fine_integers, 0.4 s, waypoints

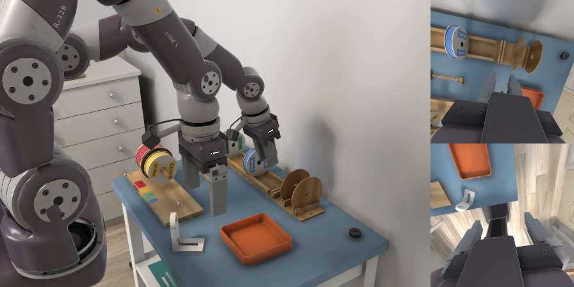R 329 -142 243, 0 0 -100, 0 -100 0, 94. L 619 65 143, 27 1 -96, 1 -100 -1, 29. Base. Camera 30 -762 681, 42 80 -44, 87 -49 -5
32935,-14235,24331,31398,1,-10,9400,61861,6461,14289,-31002,-159,-4243,2869,0,0,0

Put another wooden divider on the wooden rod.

32944,-14262,24317,31401,0,-28,9400,65324,2627,13848,-30938,-27,-5177,2869,3,-4,-2
